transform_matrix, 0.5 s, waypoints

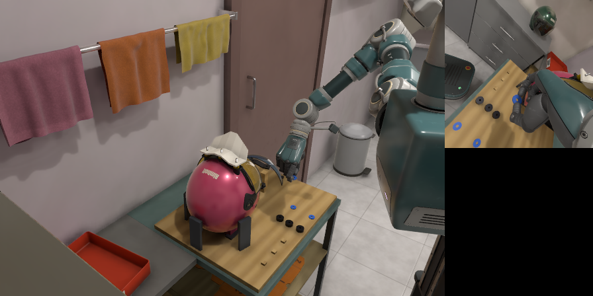R 269 -352 970, 1 1 -100, 33 94 1, 7, tips 18 31 107, 19 62 108, 7 44 65, -10 42 58, -22 41 53. Base. Camera 308 642 1639, 17 -85 -50, -98 -19 0
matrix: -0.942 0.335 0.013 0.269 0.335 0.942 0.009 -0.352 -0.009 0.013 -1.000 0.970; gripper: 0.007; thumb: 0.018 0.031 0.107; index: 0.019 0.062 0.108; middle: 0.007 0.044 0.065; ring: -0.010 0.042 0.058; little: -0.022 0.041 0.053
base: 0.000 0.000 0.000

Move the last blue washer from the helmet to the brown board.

matrix: -0.985 0.171 0.013 0.229 0.171 0.985 0.000 -0.412 -0.013 0.002 -1.000 0.838; gripper: 0.000; thumb: 0.018 0.034 0.105; index: 0.019 0.057 0.106; little: -0.021 0.041 0.053
